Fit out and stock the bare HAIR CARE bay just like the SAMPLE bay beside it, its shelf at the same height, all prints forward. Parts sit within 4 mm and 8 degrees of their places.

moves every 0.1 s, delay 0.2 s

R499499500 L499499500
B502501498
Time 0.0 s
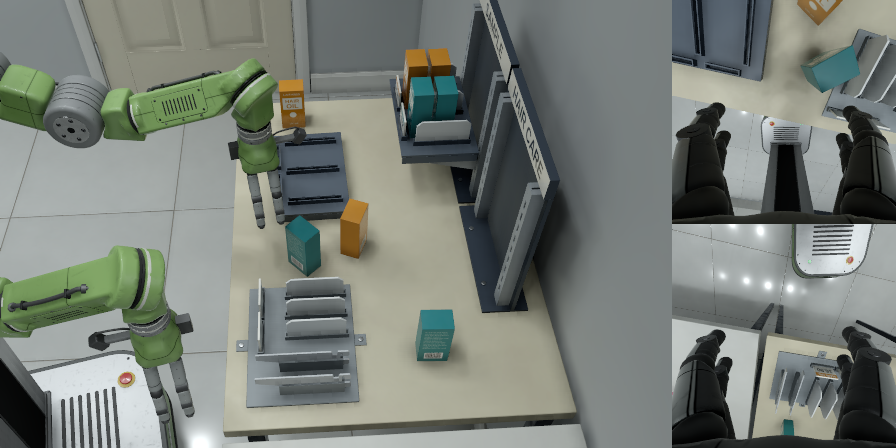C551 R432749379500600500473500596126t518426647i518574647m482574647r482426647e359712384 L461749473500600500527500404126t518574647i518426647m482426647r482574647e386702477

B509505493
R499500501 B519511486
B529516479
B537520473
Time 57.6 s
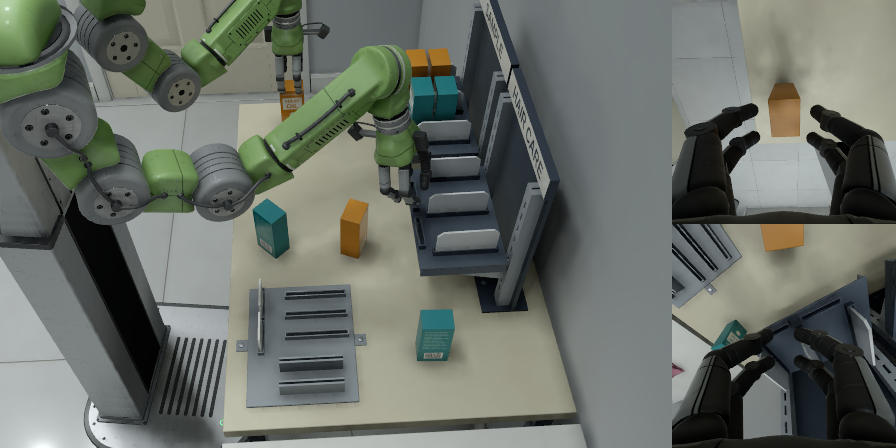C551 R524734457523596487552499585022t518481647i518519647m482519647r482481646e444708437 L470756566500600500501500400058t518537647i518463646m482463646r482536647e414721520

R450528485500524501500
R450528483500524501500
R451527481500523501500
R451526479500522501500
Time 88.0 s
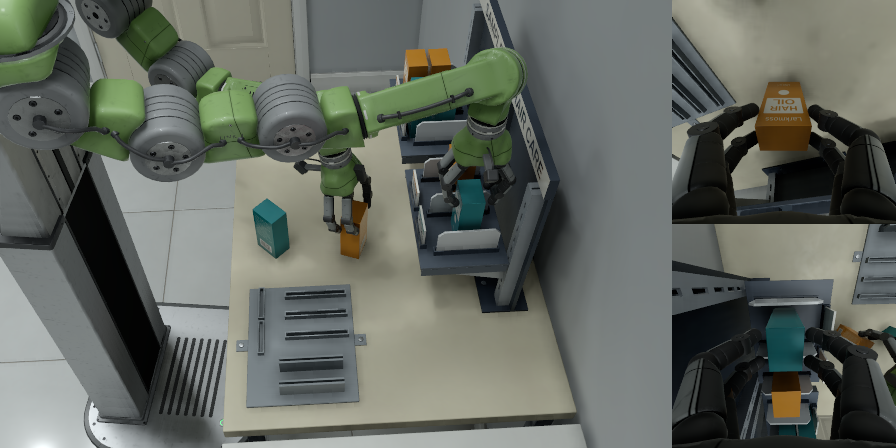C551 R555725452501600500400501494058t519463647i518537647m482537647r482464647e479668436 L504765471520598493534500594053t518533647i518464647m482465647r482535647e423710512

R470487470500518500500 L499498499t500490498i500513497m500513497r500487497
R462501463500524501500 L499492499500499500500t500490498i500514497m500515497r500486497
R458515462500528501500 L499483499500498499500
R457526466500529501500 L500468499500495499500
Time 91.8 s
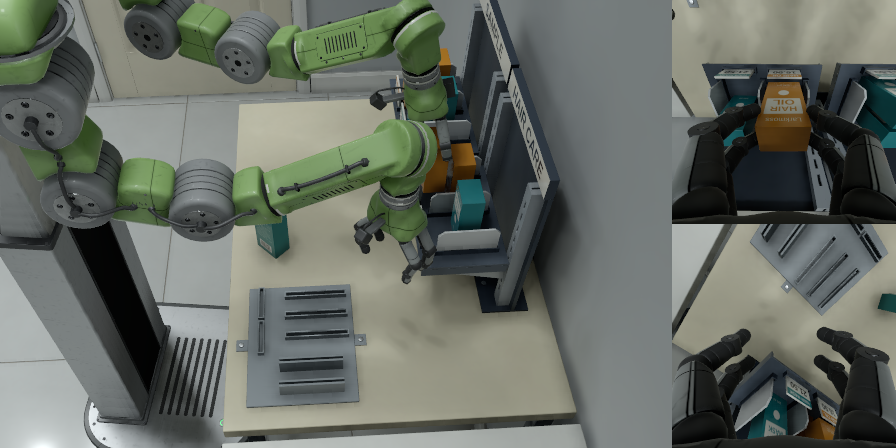C551 R521738426500600500427500568073t519455647i518545647m482545646r482456647e447697422 L540722474522598501496500600050t518532646i518466646m482467646r482533646e459687500

L500515500
L500510500
L500504500
hold
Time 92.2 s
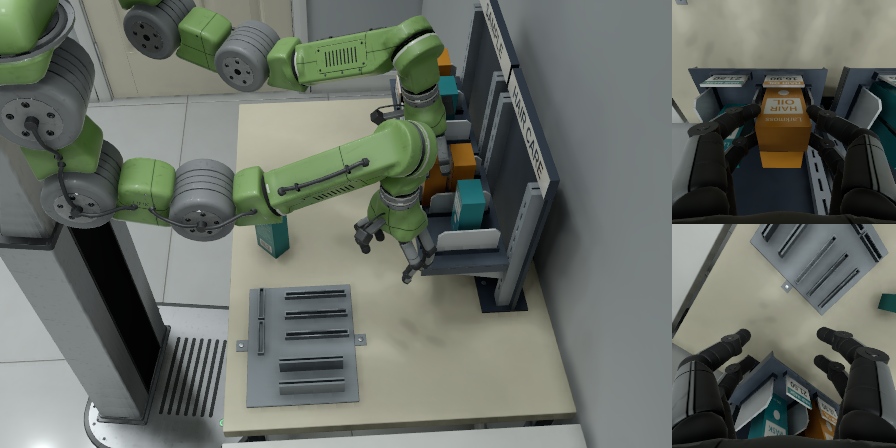C551 R521738426500600500427500568073t519455647i518545647m482545646r482456647e447697422 L541728474522598501496500600050t518532646i518466646m482467646r482533646e458691500

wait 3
R498500501 Lt500495499i500507499m500507499r500493499
R497500502 L499498500t500499500i500501500m500501500r500499500
R493502504 Lt500501500i500499500m500499500r500501500
R486504508 Lt500502500i500498500m500499500r500502500
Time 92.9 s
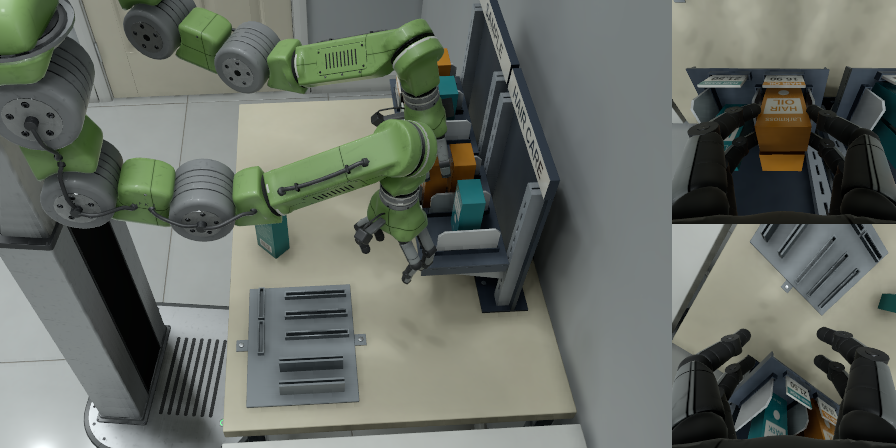C551 R521738426500600500427500568073t519455647i518545647m482545646r482456647e446697422 L541729474522598501496500600051t519532646i518466646m482466646r482534646e458691500

R472506514 Lt500502500i500498500m500498500r500502500
R459505520 L499497501t500503500i500498500m500498500r500503500
R451504525 L498492501t500509500i500492500m500492500r500508500
R448503528 L498486501t500510500i500491500m500491500r500509500
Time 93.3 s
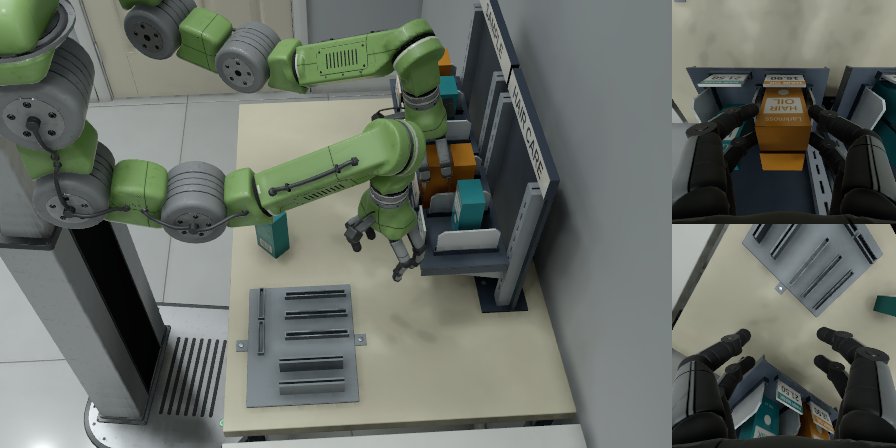C551 R513740430500600500427500568073t519455647i518545647m482545646r482456647e437701423 L541729474522598501496500600056t518535646i518463646m482464647r482536647e458691500

R449504532 L498480502i500493500
R452507536 L497475505i500497500
R456511539 L492476517
R458514542 L487482530
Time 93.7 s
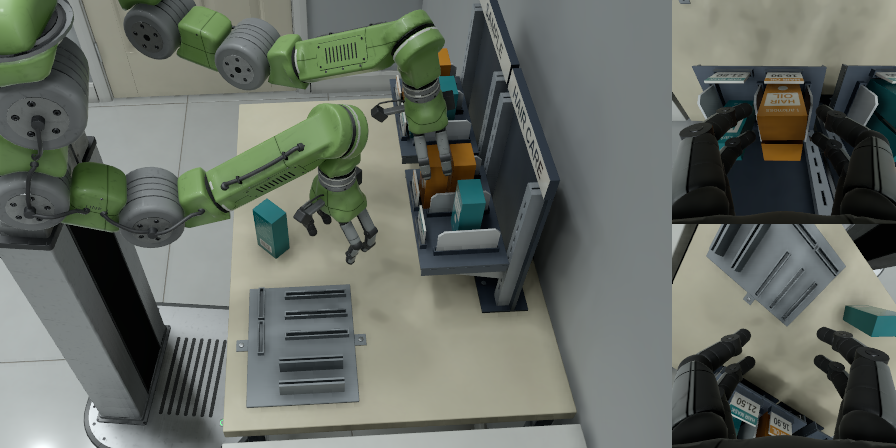C551 R493742442501600499427501568073t519455647i518545647m482545646r482456647e420705424 L541723474522597501496500600074t519544646i518455647m482456647r482544647e459688500

R460516544 L481488542
R462518545 L477493548
R464519542 L475497552
R467520536 L475499552
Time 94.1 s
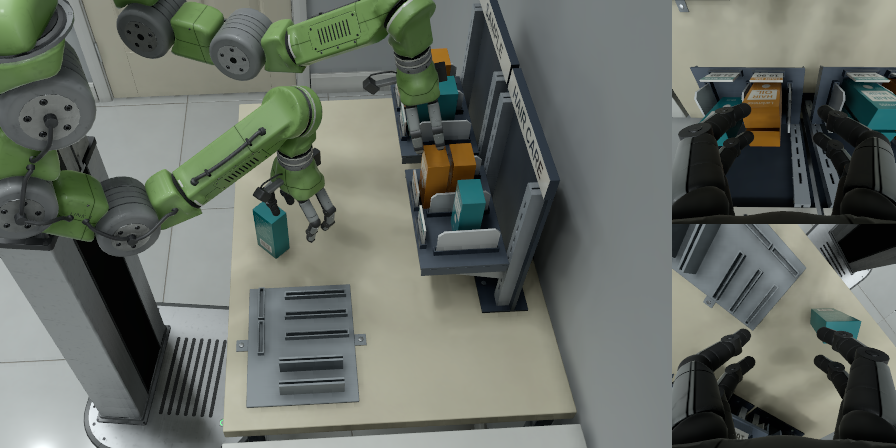C551 R478747456501600499427501568073t519455647i518545647m482545646r482456647e413709424 L536716484523597500497500600074t519545646i518455647m482455646r482545647e455687505

R475518524 L476501551
R485515513 L476503550501500501500
R493509504 L476504550
L476504550
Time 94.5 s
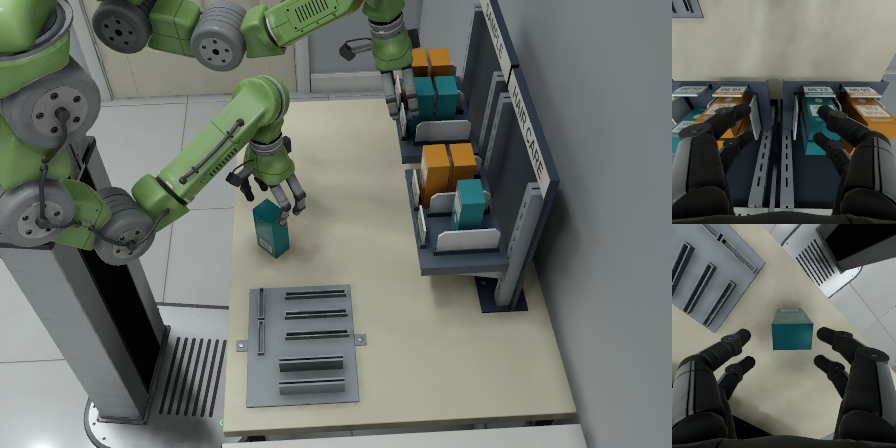C551 R465754471500600499427501568073t519455647i518545647m482545646r482456647e409715423 L526716505523597500497501600074t519545646i518455647m482455646r482545647e444690514

L475503551e482508513
L475503551
L475502552
R499499500 L476501551e488503510
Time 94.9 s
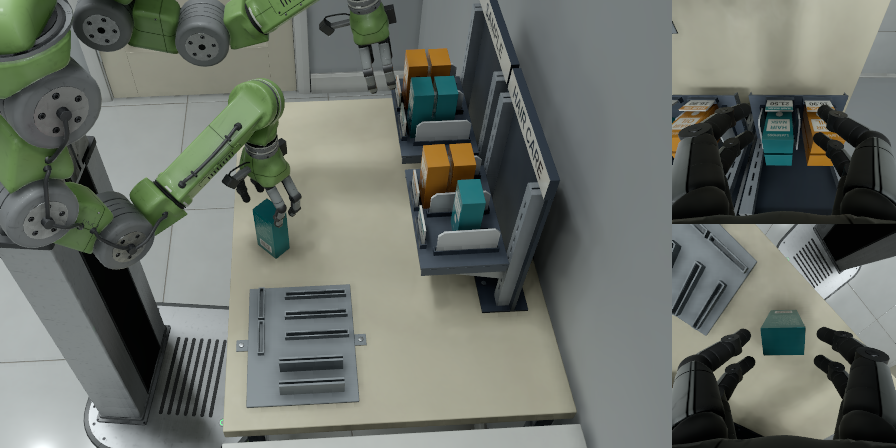C551 R464757472500600500427500568073t519455647i518545647m482545646r482456647e409716423 L517717526523597500497501600074t519545646i518455647m482455646r482545647e435693520

L478500548
L480499542
L485499532
L490501520
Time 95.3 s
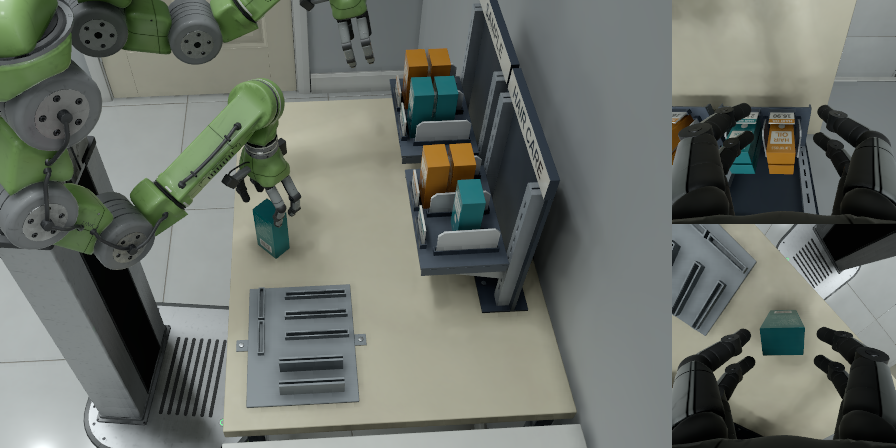C551 R464757472500600500427500568073t519455647i518545647m482545646r482456647e409717423 L507718548523597500497501600074t519545646i518455647m482455646r482545647e429694525

L495500508
L497499502
hold
hold
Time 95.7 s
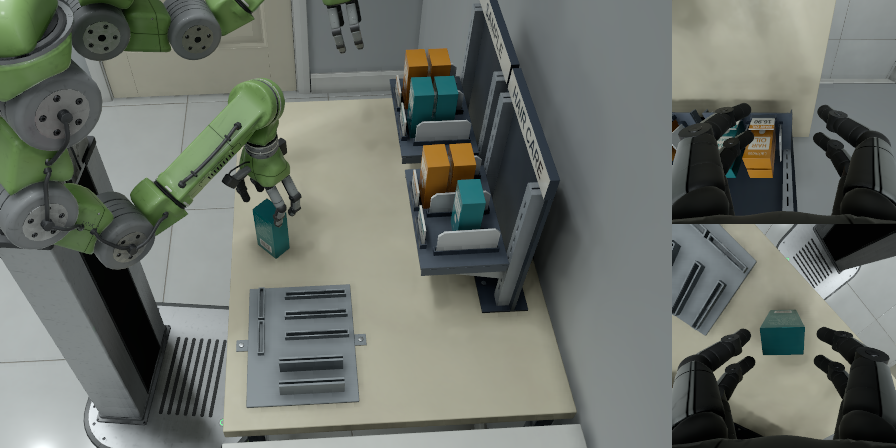C551 R464757472500600500427500568073t519455647i518545647m482545646r482456647e409717423 L503718556522598500497500600074t519545646i518455647m482455646r482545647e428694526

hold
hold
L499500499
R499500499 L499500498
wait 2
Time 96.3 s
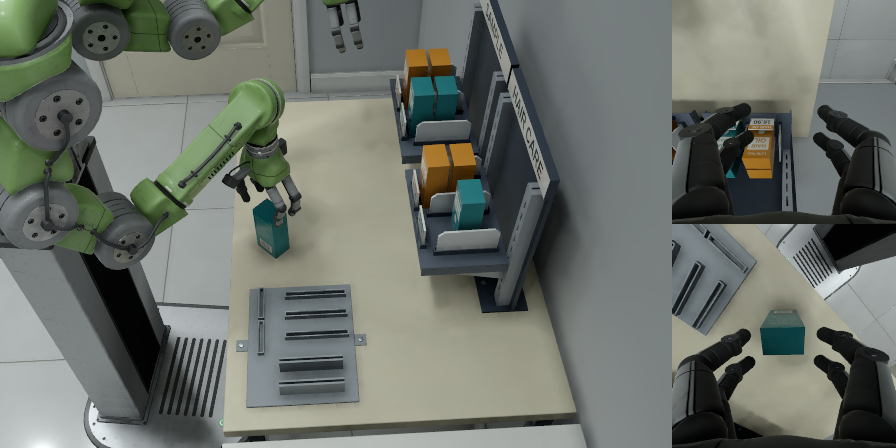C551 R464757472500600500427500568073t519455647i518545647m482545646r482456647e409717423 L503718556522598501497500600074t519545646i518455647m482455646r482545647e428694526

R499499499 L499499499
hold
R499504499t500505500i500495500m500495500r500505500
R500513499
R500518499t500505500i500495500m500495500
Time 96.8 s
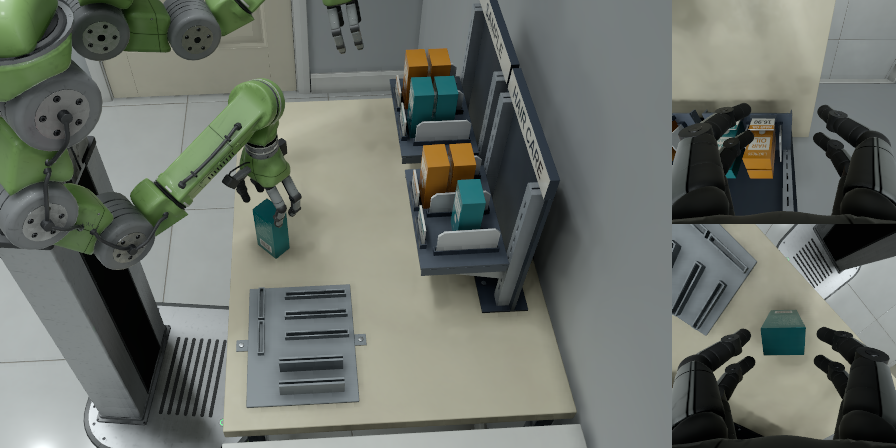C551 R464757472500600500427500568073t519456647i518545647m482545646r482456647e409717423 L503718555522598501497500600074t519545646i518455647m482455646r482545647e428694526

R500518499t500505500i500495500m500495500r500505500
R499513500501500499500t500505500i500495500m500495500r500505500
Rt500505500i500495500m500495500r500505500
Rt500505500i500495500m500495500r500505500
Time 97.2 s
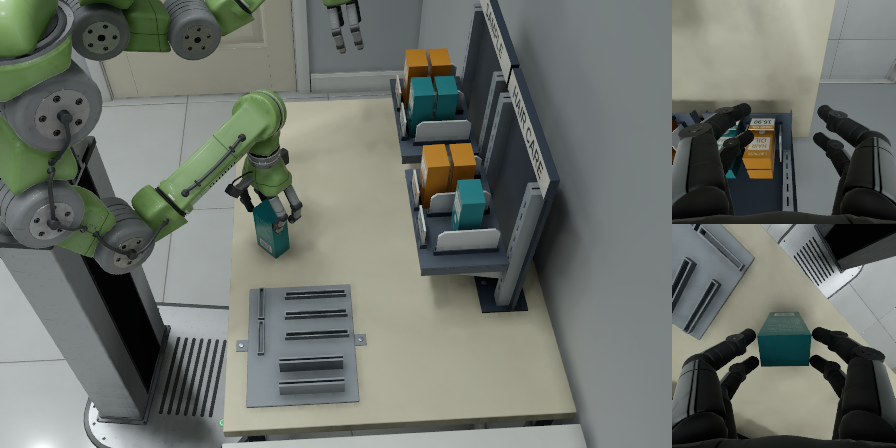C551 R464764472500600499427500568060t519462647i518539647m482539647r482461647e408720423 L503718555522598501497500600074t519545646i518455647m482455646r482545647e428694526

R499499499t500505500i500495500m500495500r500505500
Rt499500500i500499500m500499500r500505500
Rt500503499i500495499m500496499r500504499
Rt500506498i500490498m500490498r500509498
Rt500511498i500485497m500485497r500514497
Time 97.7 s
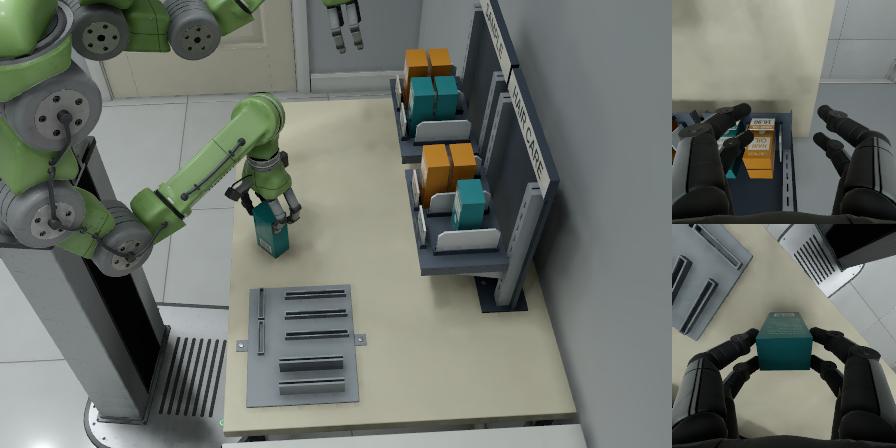C551 R464765472500600500427500568054t518466647i518535647m482535647r482466647e408720422 L503718555522598501497500600074t519545646i518455647m482455646r482545647e428694526

R499496499500499500500t500510498
R500490499500497500500
R507482498500490500500
R519476496500479500500
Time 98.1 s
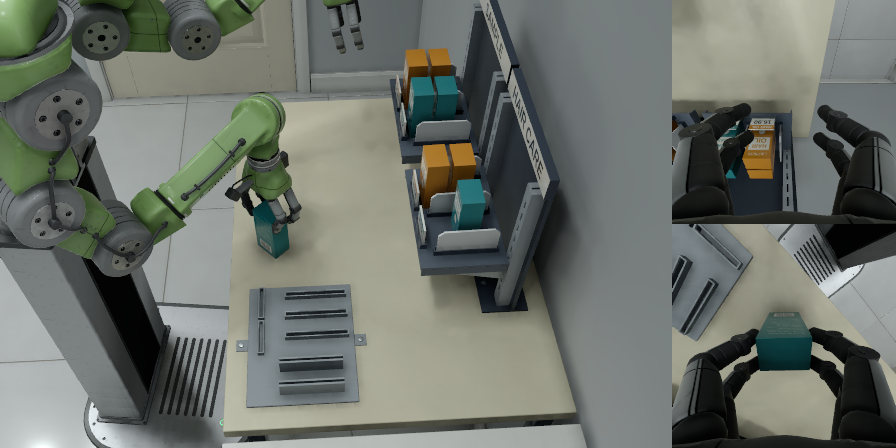C551 R464764472500600500426500567050t518467646i518534646m482533646r482467647e408720422 L503718555522598501497500600074t519545646i518455647m482455646r482545647e428694526

R532472496500470500500
R540471496499465500500
R544472498499463500500
R544472499500461499500
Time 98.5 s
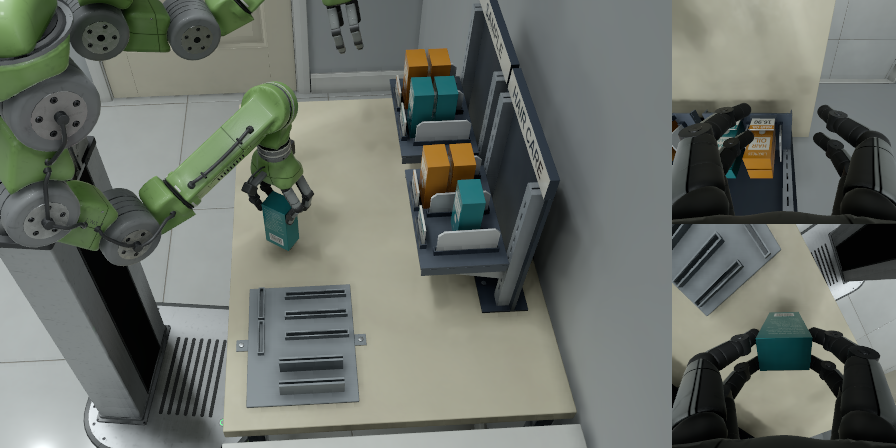C551 R471756471500600501412500547050t519467646i518534646m482533646r482467647e413716426 L503718555522598501497500600074t519545646i518455647m482455646r482545647e428694526

R542470499500461499500
R539468498500462499500
R537465496500462499500
R534463493500462499500
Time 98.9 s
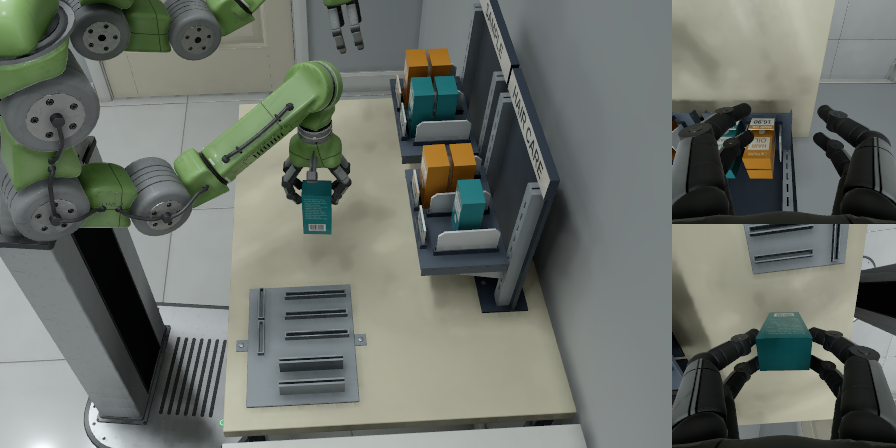C551 R492743470500600500401499489050t519467646i518534646m482533646r482467647e430702434 L503718556522598501497500600074t519545646i518455647m482455646r482545647e428694526

R533460489500461499500
R533460485500461499500
R533461481500462499500
R535461478500462499500
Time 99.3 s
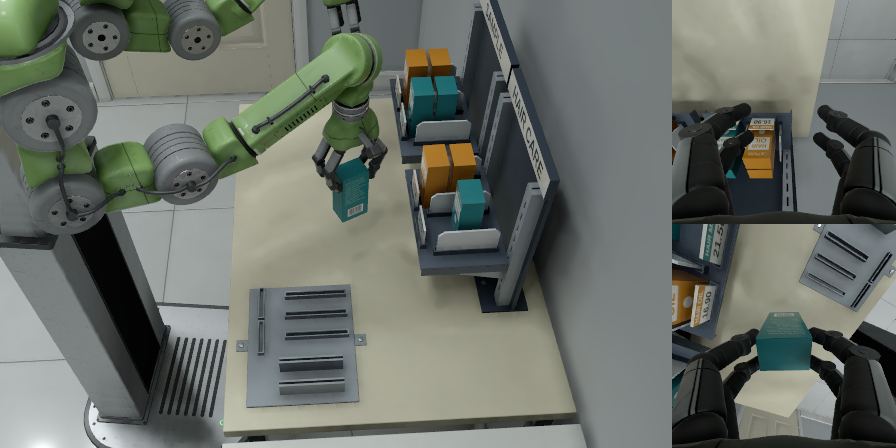C551 R506728467500600500421500439050t519467646i518534646m482533646r482467647e441687436 L503718556522598501497500600074t519545646i518455647m482455646r482545647e428694526

R538465475500462500500
R542470474500463499500
R544481475500466499500
R545494480500470499500
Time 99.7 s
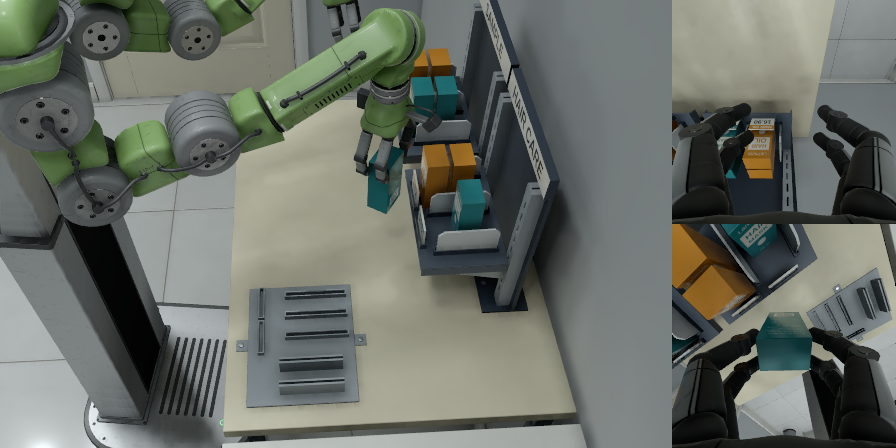C551 R522713459500600500463500407050t519467646i518534646m482533646r482467647e453671435 L503718556522598501497500600074t519545646i518455647m482455646r482545647e428694526

R538505486500477499500e534496499 Le501499500
R527510493500484499500
R513509498500491499500
R504504499
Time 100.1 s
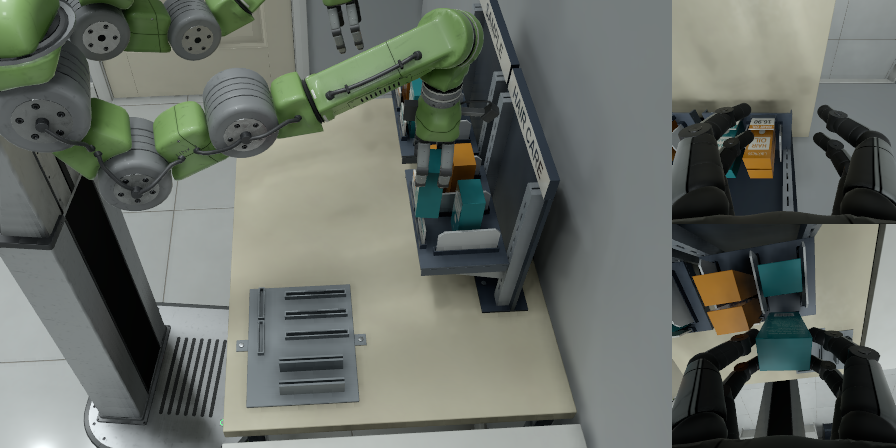C551 R539712452500600500500500400050t519467646i518534646m482533646r482467647e467666434 L504718555522598501497500600074t519545646i518455647m482455646r482545647e428694526

hold
hold
R498500500500500499500
hold
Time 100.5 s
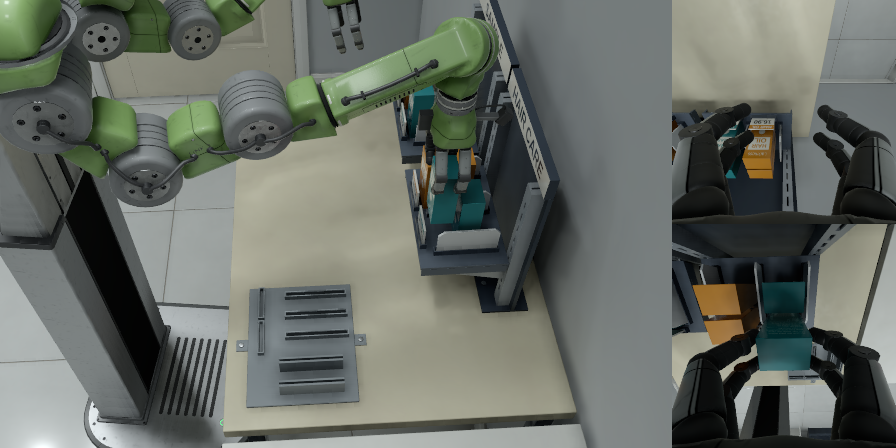C551 R542713451500600500505500400050t519467646i518534646m482533646r482467647e468666434 L503718556522598501497500600074t519545646i518455647m482455646r482545647e428694526

hold
hold
hold
R498498499
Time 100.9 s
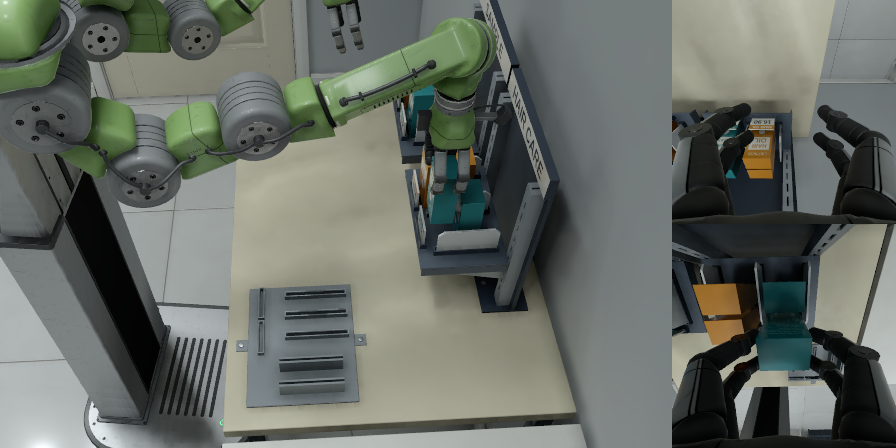C551 R542714452501600500505500400050t519467646i518534646m482533646r482467647e467667434 L503718556522598501497500600074t519545646i518455647m482455646r482545647e428694526

hold
hold
R498505498500499500500
R498513498
R499521499500499501500
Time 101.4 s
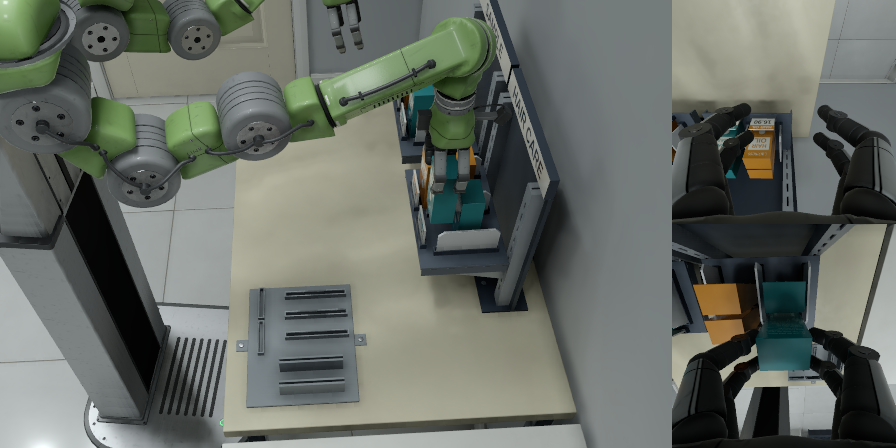C551 R542714452501600500505500400050t519467646i518534646m482533646r482467647e467667434 L503718556522598501497500600074t519545646i518455647m482455646r482545647e428694526

R499524499
R499524499
R500521499
R501515499
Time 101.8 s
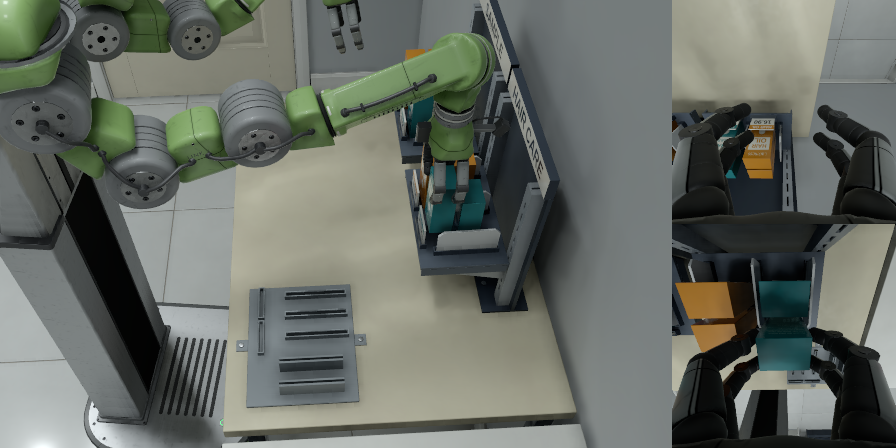C551 R542721451500600500507500400050t519467646i518534646m482533646r482467647e467671434 L503718556522598501497500600074t519545646i518455647m482455646r482545647e428694526

R500509499
R500503499
hold
hold
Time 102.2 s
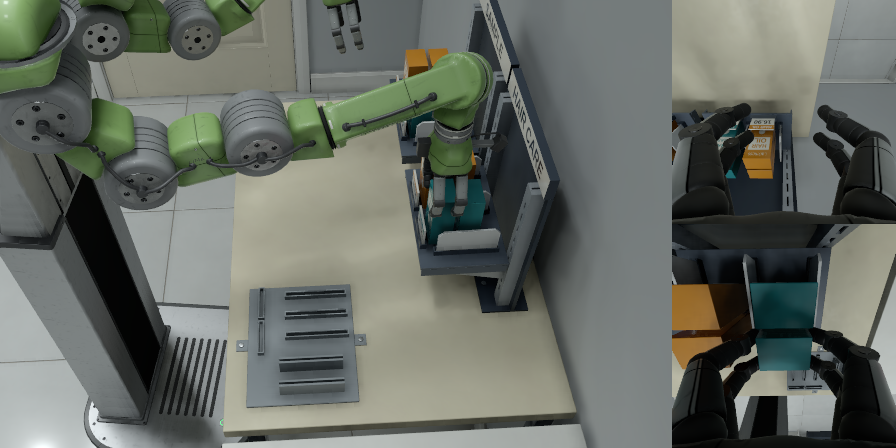C551 R543728451500600500507500400050t519467646i518534646m482533646r482467647e468675434 L503718556522598501497500600074t519545646i518455647m482455646r482545647e428694526

R498499499
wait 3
R499499500t500504499i500493499m500493499r500507499
Rt500499500i500499500m500499500r500501500
Ri500501500m500501500r500499500
Rt500499500i500502500m500502500r500499500
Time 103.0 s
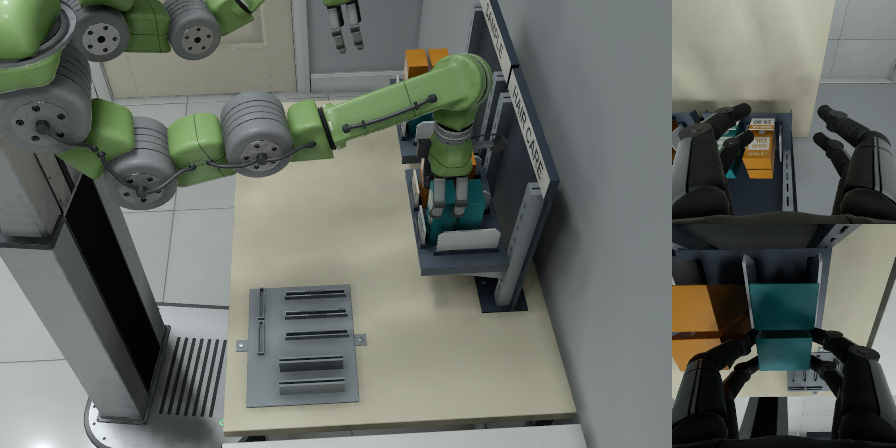C551 R543729452500600500507500400051t519467646i518534646m482534646r482467647e468675434 L503718556522598501497500600074t519545646i518455647m482455646r482545647e428694526

Rt500499500i500502500m500502500r500498500
R499497499t500497500i500503500m500503500r500498500
R499492499t500492500i500508500m500508500r500491500
R498486499t500491500i500508500m500509500r500490500
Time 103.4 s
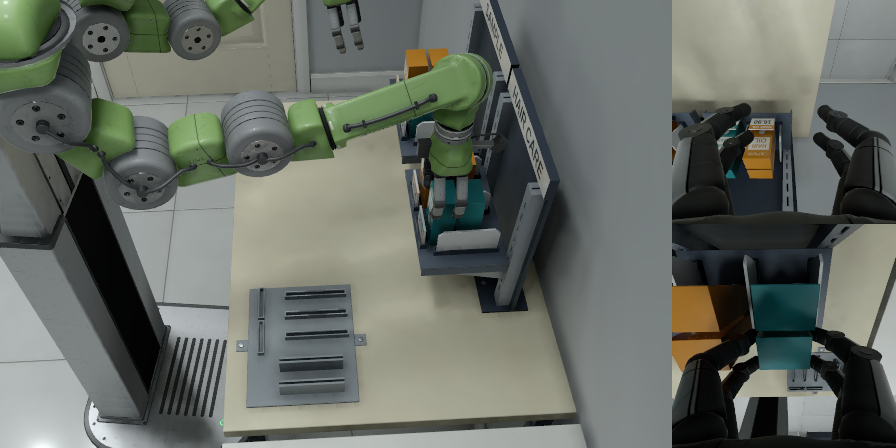C551 R543729452500600500507500400055t519465646i518536647m482536646r482465647e468675434 L503718556522598501497500600074t519545646i518455647m482455646r482545647e428694526

R496480499m500507500r500492500
R491477499
R477482497
R462491495
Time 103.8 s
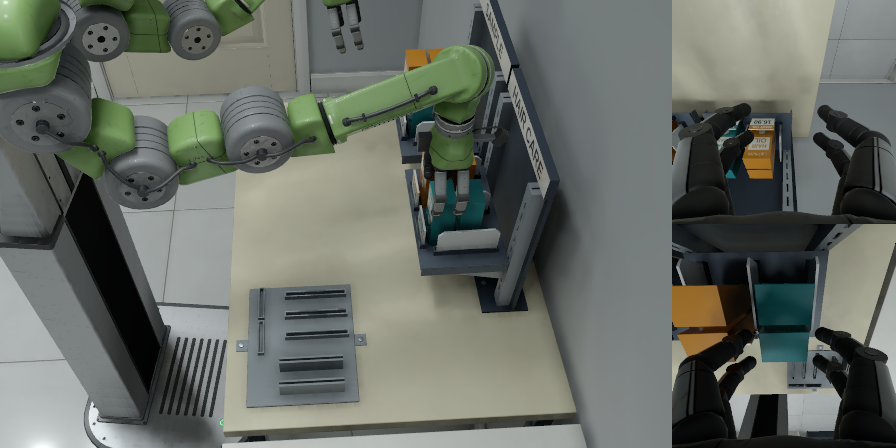C551 R542723452500600500507500400072t519456646i518544647m482544647r482456647e467672434 L503718556522598501497500600074t519545646i518455647m482455646r482545647e428694526

R451504492
R447513490
R448519489
R453518490
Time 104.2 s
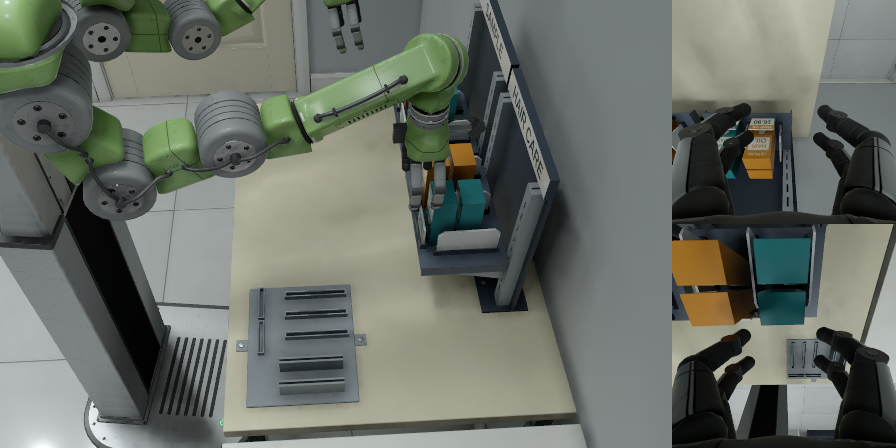C551 R530720450501600500507500400073t519456646i518544647m482545646r482455647e456675432 L503718556522598501497500600074t519545646i518455647m482455646r482545647e428694526

R465514492
R478510495
R489505498
hold
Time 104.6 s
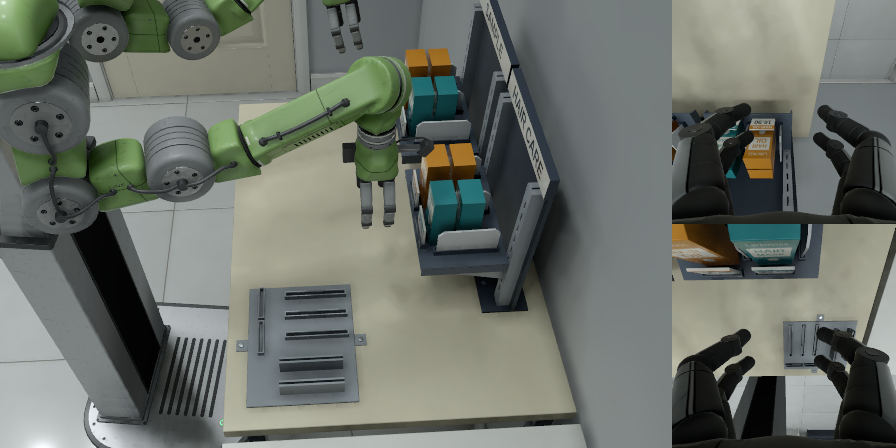C551 R512726446501600500507500400073t519456646i518544647m482545646r482455647e439683428 L503718555522598501497500600074t519545646i518455647m482455646r482545647e428694526

hold
R499500499
hold
hold
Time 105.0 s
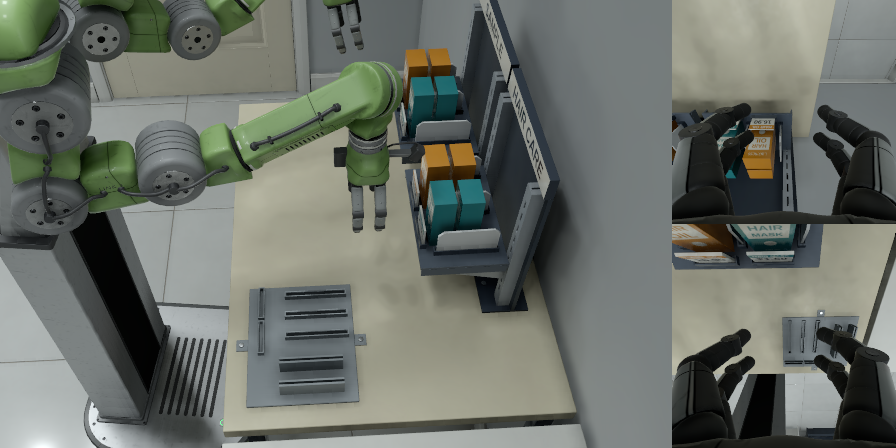C551 R509728446500600500507500400073t519456646i518544647m482545646r482455647e436683428 L503718555522598501497500600074t519545646i518455647m482455646r482545647e428694526

hold
hold
hold
hold
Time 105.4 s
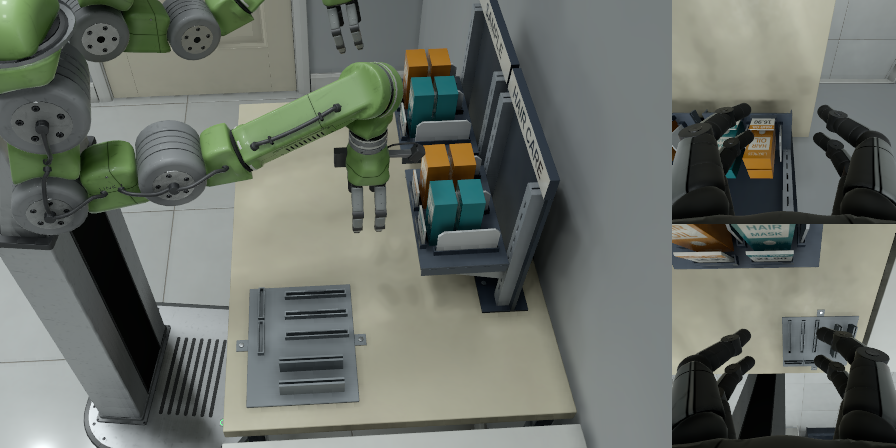C551 R509728445500600500507500400073t519456646i518544647m482545646r482455647e436683428 L503718555522598501497500600074t519545646i518455647m482455646r482545647e428694526

hold
hold
hold
hold
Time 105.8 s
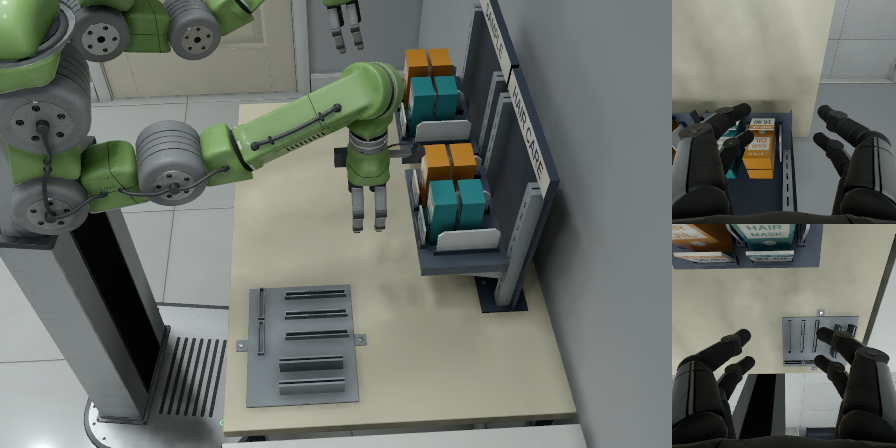C551 R509728446500600500507500400073t519456646i518544647m482545646r482455647e436683428 L503718555522598501497500600074t519545646i518455647m482455646r482545647e428694526

hold
hold
hold
hold
